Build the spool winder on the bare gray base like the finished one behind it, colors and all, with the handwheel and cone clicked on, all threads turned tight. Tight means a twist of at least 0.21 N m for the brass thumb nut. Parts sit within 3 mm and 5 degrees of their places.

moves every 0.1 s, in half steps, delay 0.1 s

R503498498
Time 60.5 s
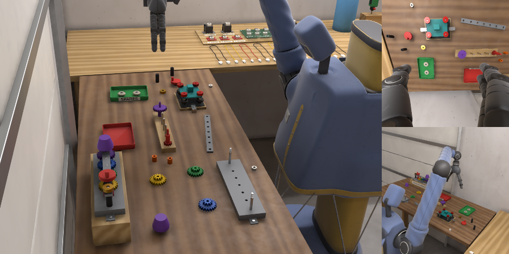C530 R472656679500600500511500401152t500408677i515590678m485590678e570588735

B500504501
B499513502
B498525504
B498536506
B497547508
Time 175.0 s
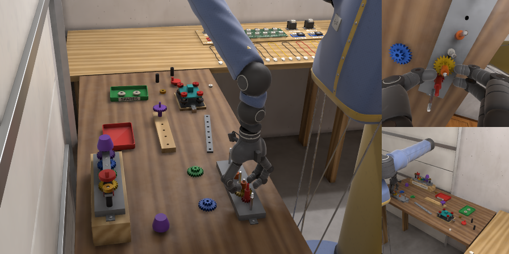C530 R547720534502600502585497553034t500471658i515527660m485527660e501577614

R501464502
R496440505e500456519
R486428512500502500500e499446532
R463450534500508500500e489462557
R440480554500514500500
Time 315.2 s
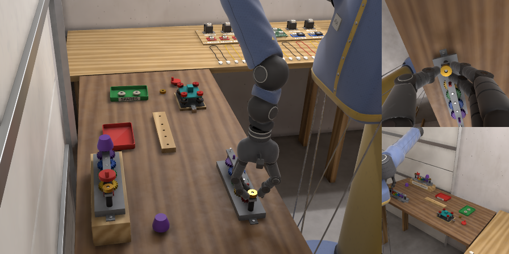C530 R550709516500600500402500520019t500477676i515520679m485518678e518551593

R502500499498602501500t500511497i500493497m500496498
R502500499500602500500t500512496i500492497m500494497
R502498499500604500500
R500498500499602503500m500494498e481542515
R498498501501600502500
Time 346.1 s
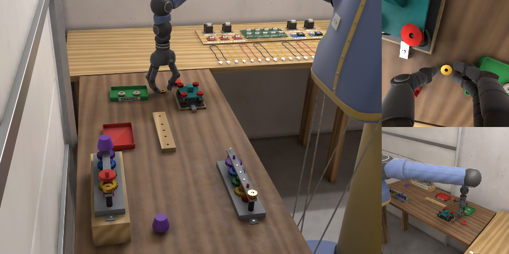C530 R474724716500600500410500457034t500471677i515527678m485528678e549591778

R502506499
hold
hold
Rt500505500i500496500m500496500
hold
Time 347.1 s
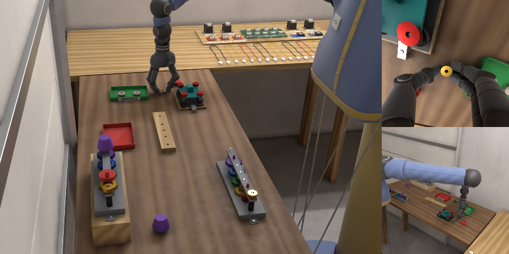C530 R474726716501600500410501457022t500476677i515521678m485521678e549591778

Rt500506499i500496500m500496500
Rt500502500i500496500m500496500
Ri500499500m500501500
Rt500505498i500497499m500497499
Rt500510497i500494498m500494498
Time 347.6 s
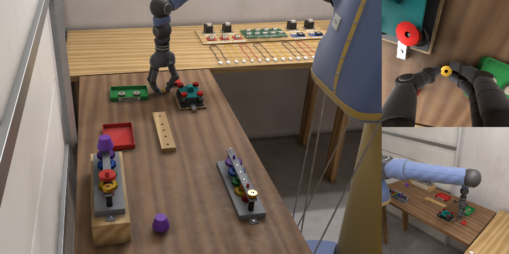C530 R474726716501600500410501457018t500479677i515519678m485518678e549591778

Rt500512495i500492497m500492497
hold
Rt500511496i500491497m500492497
hold
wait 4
R504488499
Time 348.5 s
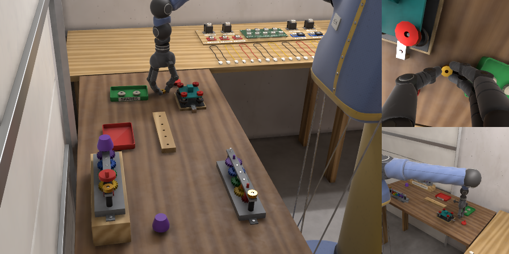C530 R474726716500600500410500457015t500481676i515518678m485518677e549591778

R504476499
R504454495
R505436490500494500500
R510428479500466500500
R515430469500434500500e503474501
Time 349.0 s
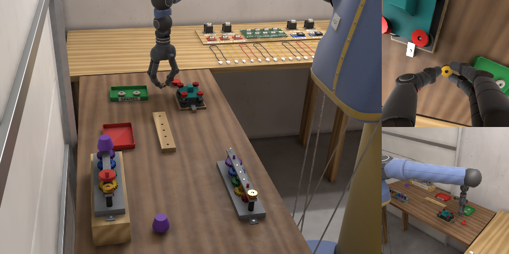C530 R475715714500600500412500452015t500481676i515518678m485518677e551589780

R523444454500420500500e493474493
R527460442500416500500e484480487
R529476435502416499500e476486482
R532486432502416499500e471488478
R534490428500416500500e474490479
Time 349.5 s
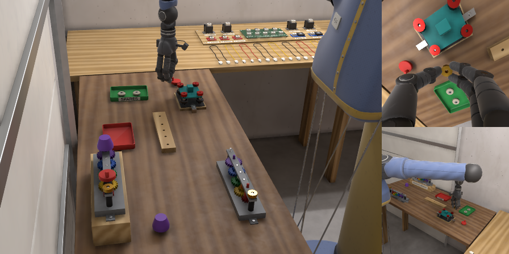C530 R481705700500600500469500405015t500481676i515518678m485518677e549583778

R535490429499416498500e474488479
R535490429499416498500e468488473
R534492428499416498500e464488471
R534494428499416498500e465490468
R534494428500416500500e465492468
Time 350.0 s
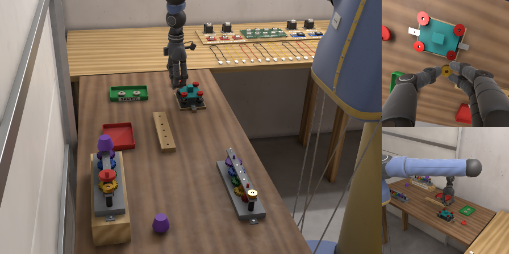C530 R490703681500600500547500412015t500481676i515518678m485518677e540579770

R533494430500418500500e463488462
R535494429499418498500e461484459
R535496429499416498500e462492460
R533492426499416498500e460490457
R534496428499416498500e459490452
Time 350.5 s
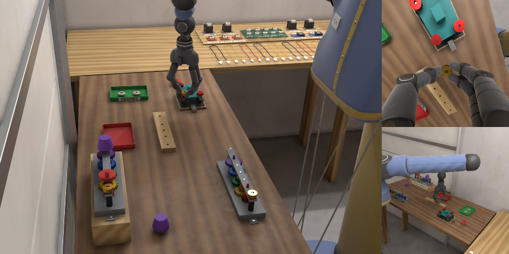C530 R499702662500600500596500472015t500481676i515518678m485518677e529575758

R534494428500416500500e460488450
R535494429500416500500e461486447
R533494430500416500500e461488440
R532494429499416498500e461490437
R534494428499416498500e463492436
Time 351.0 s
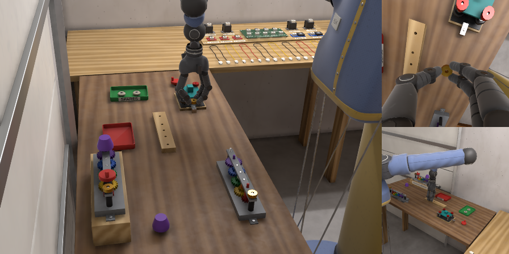C530 R507702643500600501587499549015t500481676i515518678m485518677e516570741

R535494429500416500500e463492433
R535494429500416500500e465492432
R532494429500418500500e467490428
R532496429500418500500e469492427
R534496428499416498500e472492425
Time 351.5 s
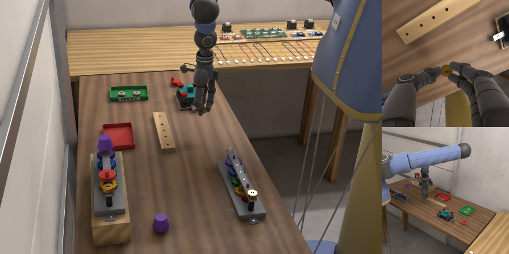C530 R516701624500600502526498597015t500481676i515518678m485518677e505566720

R535494429499416498500e476492427
R535494429500416500500e477494424
R535494429500416500500e480492422
R534496428500416500500e482494421
R534496428500416500500e485498422
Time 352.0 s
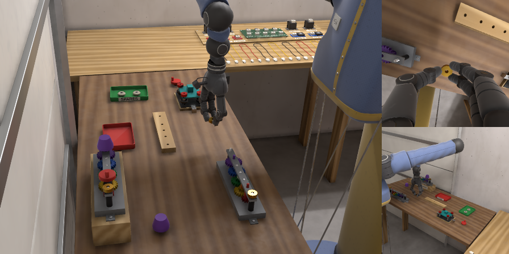C530 R525700605499600501449498586015t500481676i515518678m485518677e498563696

R534496428500416500500e487496425
R533496430499416498500e494494425
R533494430499418498500e497492423
R533494430500418500500
R532500432500420500500
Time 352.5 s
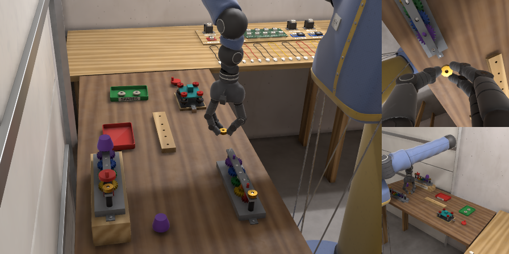C530 R534700586498600500403498524015t500481676i515518678m485518677e495560672

R530508440500430500500
R520518461500458500500
R509522485
R505516497497498499500
hold
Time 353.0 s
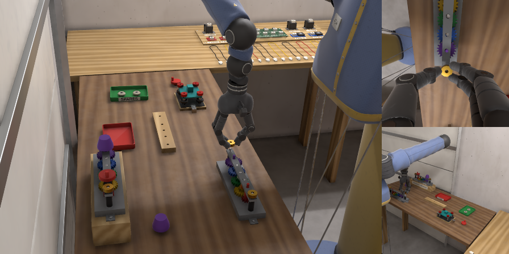C530 R539704575498600500402498483015t500481676i515518678m485518677e495562656

hold
hold
hold
hold
hold
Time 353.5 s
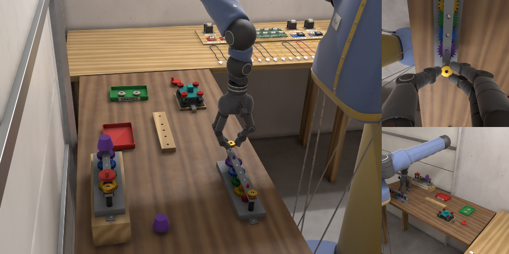C530 R539704575498600499402498482015t500481676i515518678m485518677e494563657

R501500502
hold
R502498499
hold
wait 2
R503500498
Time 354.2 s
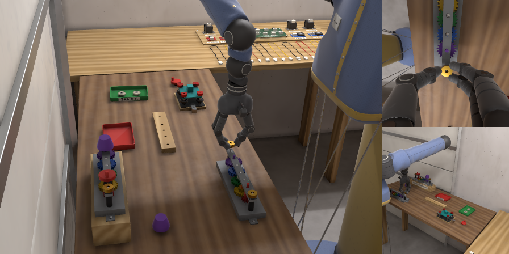C530 R539704575498600499402498483015t500481676i515518678m485518677e494564657

R503502498
R502504499
R502504499
R503504498
R503506498
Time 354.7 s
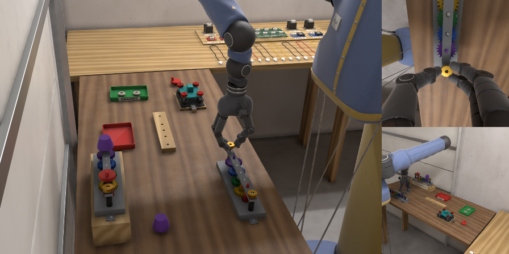C530 R539706575498600499402498483015t500481676i515518678m485518677e494565657

R503506498
Re500500500
hold
hold
hold
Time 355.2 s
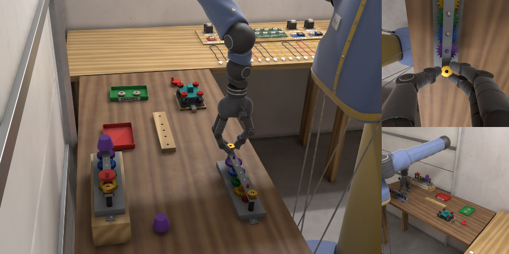C530 R539707575498600499402498482015t500481676i515518678m485518677e494565656

R502500499
R502504499500502500500t500510497i500490497m500491497
R502504499500512500500
R502502499498526501500
R503502498498554501500
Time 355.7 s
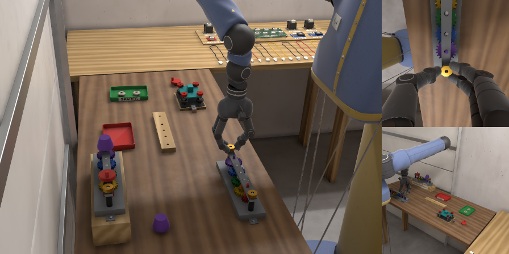C530 R539708575498600499401498489015t500480676i515518678m485517677e494566656

R503500498500580500500
R501500497499594498500e497518509
R501502497497596499500
R501500497498596501500
R501500497500596500500
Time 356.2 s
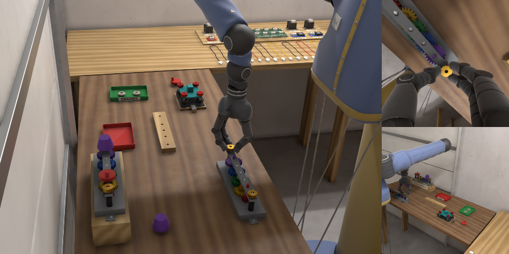C530 R539708575498600498415499553014t500480677i515517678m485517677e493570658

R501502497497596499500e496520512
R499500498497596499500
R499500498497596499500
R499502498499596498500
R499500498500596500500e495518510
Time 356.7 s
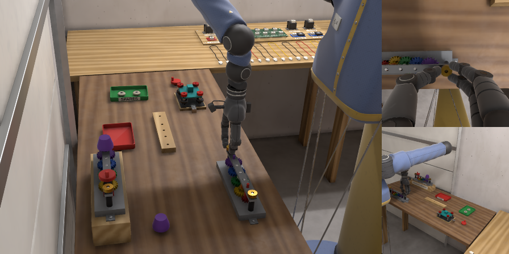C530 R538708574498600498497502600015t500480677i515517678m485517677e492575660

R498500501498596501500
R500502500498596501500t500511496i500492497m500493498e498518511
R498500501497596499500
R498500501497596499500
R499500503498598501500e498518508
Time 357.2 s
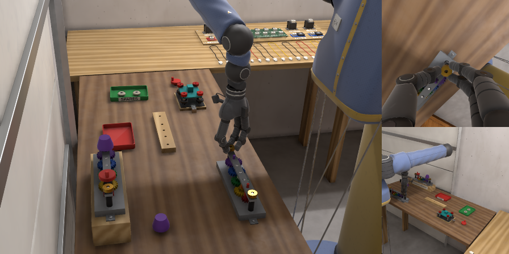C530 R538708574498600498576502565015t500480677i515517678m485517677e491580662

R499500503500596500500
R499500503499596498500
R499500503497596499500e498518518
R502500503498596501500
R502500503500596500500
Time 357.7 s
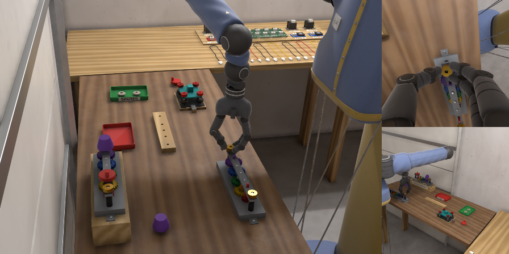C530 R537708575498600498598501482015t500481677i515518678m485517678e491584664

R502500503499596498500e500520512
R504500502497596499500
R504500502498596501500
R504500502500594500500e498500504
R504500502499594498500e503468493
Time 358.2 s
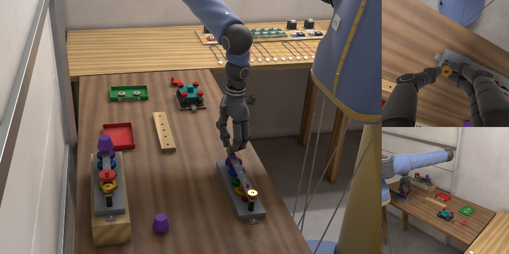C530 R538708575498600498548500412014t500481677i515518678m485517678e490589666

R506500501497594499500e504478495
R506500501498594501500
R504500499499594498500e498516508
R504500499499596498500
R504500499499588498500
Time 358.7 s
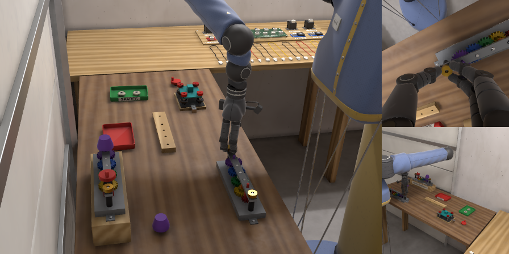C530 R538708576498600499463498407015t500481676i515518678m485517678e491586665

R504500499500552500500
R503500501500518500500
hold
hold
R502496499502498499500t500507498i500493498m500494498e502480496
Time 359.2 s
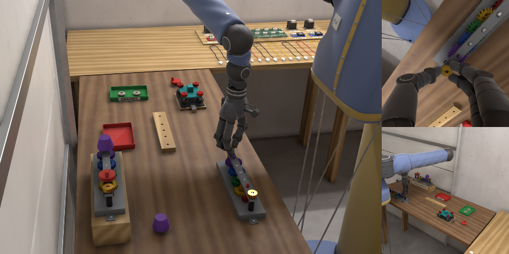C530 R538708575498600499435498424014t500481676i515518678m485518678e490589665

R501492497502496496500t500502499i500498499m500498499e502466496
R501492497502492496500t500499500i500501500m500501500e504466495
R501494497502484499500t500498500i500502500m500502500e502470496
R502494499500452500500t500497500i500503500m500504500
R500494500500420500500t500496500i500504500m500505500e503480501
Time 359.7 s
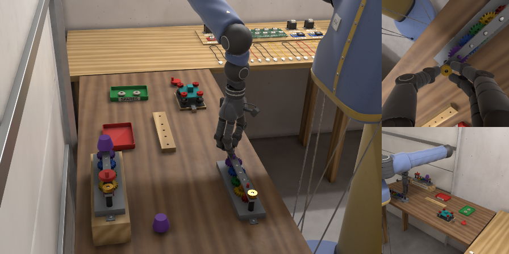C530 R538707575500600500444500417019t500478677i515520678m485519678e491581663

R500498500500406500500t500495499i500505500m500506500
R501498497500404500500t500497500m500505500e501484502
R500500500500404500500i500502500m500502500
R499498498500404500500e503482501
R501498497500402500500
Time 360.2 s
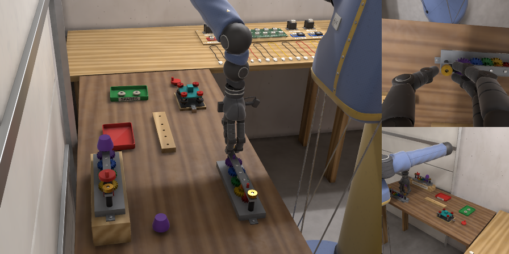C530 R538707576500600500529500404029t500474677i515525678m485525678e492577662

R501496497501402502500
R502498496503404501500e502482492
R502498496502408499500e499498503
R502498496500410500500
R501498497500408500500
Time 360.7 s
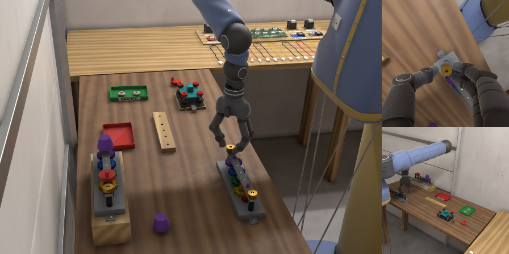C530 R537707575500600500593500463029t500474677i515525678m485525678e492573660

R502498496500406500500
R502498496500404500500
R503498498500402500500e506478491
R503498498500404500500
R505496497500404500500
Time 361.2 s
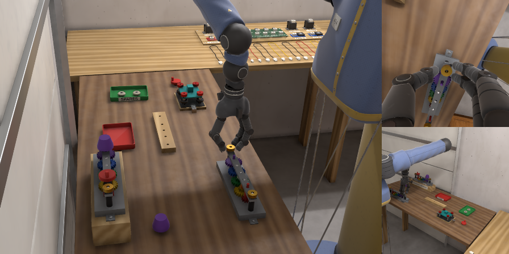C530 R537707575500600500587500550029t500474677i515525678m485525678e493569658

R505496497500404500500
R503498498501402502500e503484491
R503500498501402502500
R505498497502404499500e505478492
R503498498502404499500
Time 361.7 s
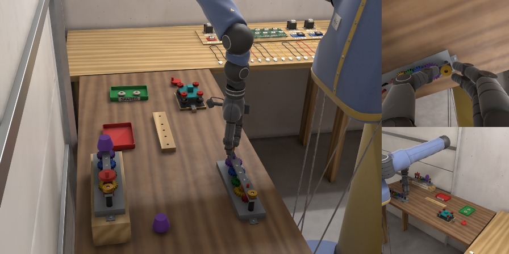C530 R538707574500600500514500599029t500474677i515525678m485525678e494564655

R502496499500402500500
R504498499500402500500e505482497
R504498499500404500500
R504498499500404500500e506480494
R504498499502404499500
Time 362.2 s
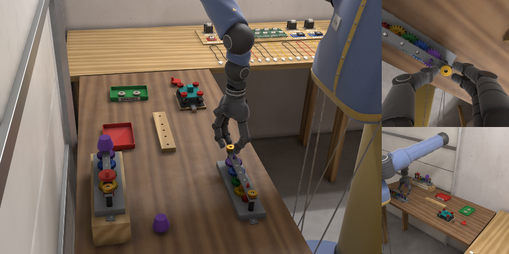C530 R538707574500600500430500571029t500474677i515525678m485525678e496559652

R503498501502404499500
R503498501500404500500e506482498
R501496502500402500500
R503496501500410500500
R503498501502444499500
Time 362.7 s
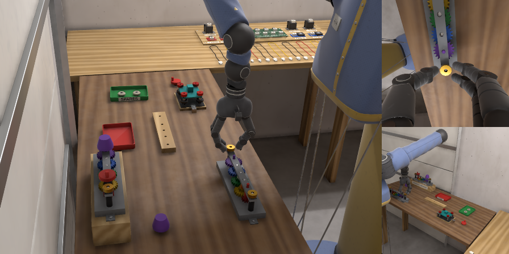C530 R538707575500600500401500488029t500474677i515525678m485525678e498553649

R502498499502480499500
hold
hold
R502502499498504501500t500505500i500496500m500496500
R504504499498508501500t500506500i500495500m500495500e498504501
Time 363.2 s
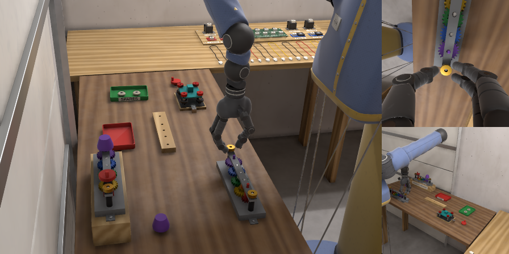C530 R538707575500600500404500473029t500474677i515525678m485525678e498552648

R504502499500512500500t500506500i500495500m500495500
R503500498500522500500t500506500i500495500m500495500
R502500496500550500500t500500499i500495500m500495500
R502498496500580500500i500499500m500495500
R501498497501594502500t500503499i500499500m500499500e492522513
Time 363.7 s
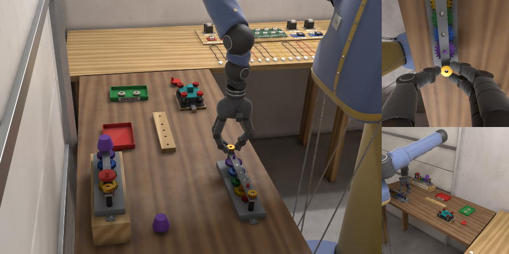C530 R539708575500600500400500502018t500479677i515519678m485519678e498553649

R501498497501596502500t500509498i500497499m500497499
R502498496500596500500t500512497i500494498m500495498e493520514
R501500497500596500500t500513495i500492497m500494497
R499498498500596500500t500512496m500493497
R499498498499596503500e493522514
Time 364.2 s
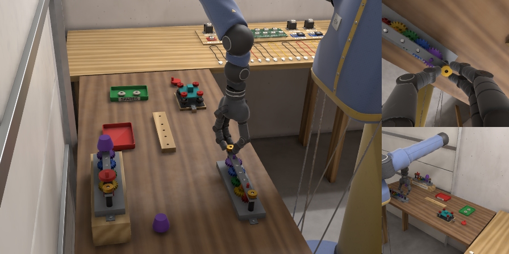C530 R538708574501600500440500580015t500480677i515518678m485518678e496559652

R500498500499596503500
R500498500500596500500e496520512
R500498500500596500500
R500498500501596502500
R500498500501596502500e493524514
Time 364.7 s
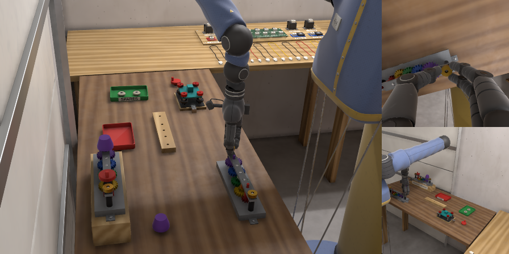C530 R538708574500600500526500597015t500480677i515518678m485518678e494565655

R501498502500598500500e495520515
R501498502500596500500
R501498502500596500500
R501498502500596500500e497520514
R502498503501596502500
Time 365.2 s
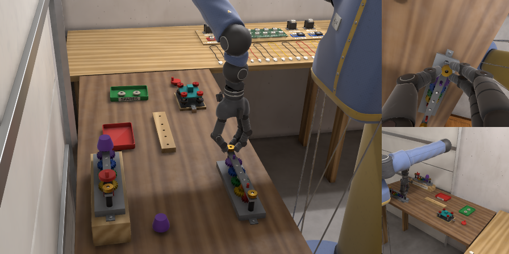C530 R537708574500600500588500547015t500481677i515518678m485518678e493571659

R504498502501596502500
R504498502500596500500e498520511
R504498502500596500500
R506498501500596500500
R506498501500596500500e498520511
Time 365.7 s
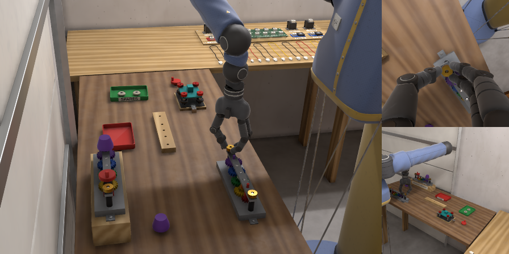C530 R537708575500600500587500451015t500481677i515518678m485519678e492575661

R504498499501596502500
R506498498501596502500e497518507
R506498498498596501500
R504498499498596501500e499518513
R506498498500596500500
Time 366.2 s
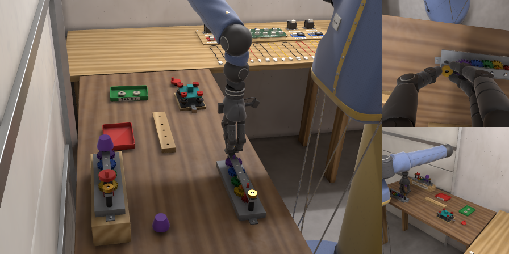C530 R538708576500600500524500403015t500481677i515519678m485519678e491580663

R505498497500596500500
R503498498500596500500e498518511
R503498498500584500500
R503500498501548502500
R502498499501516502500
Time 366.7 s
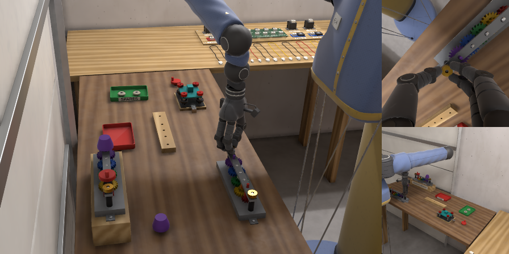C530 R538708575500600500438500422015t500481677i515519678m485519678e491585664

R501498497500502500500
hold
R502498499t500506497i500495498m500495498e500494507
R502496499500496500500t500502500i500499500m500499500e503480498
R502494499500494500500t500499500i500501500m500501500e503472498
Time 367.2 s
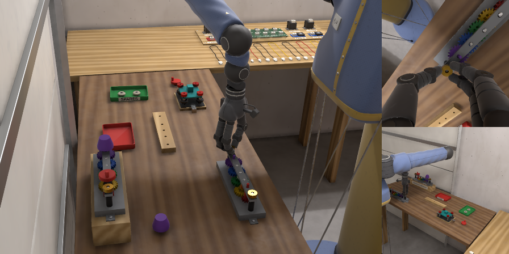C530 R538708575500600500436500423015t500481677i515519678m485519678e491585664

R502494499500492500500t500498500i500502500m500503500e504470495
R502496499500478500500t500497500i500504500m500504500e504472495
R502496499500446500500t500494500i500505500m500506500
R500498500500418500500e503482501
R499498498500406500500m500502500
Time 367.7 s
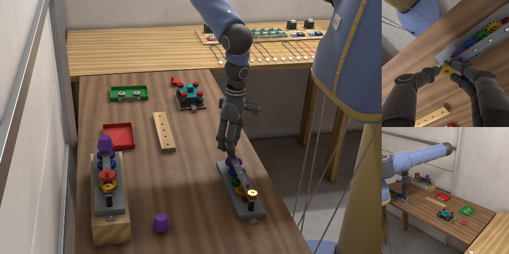C530 R538707576500600500462500408026t500476677i515524678m485524678e491577662

R499498498500404500500
R501498497500406500500e504484495
R501498497500408500500e501494502
R501496497501408502500
R502498499501406502500
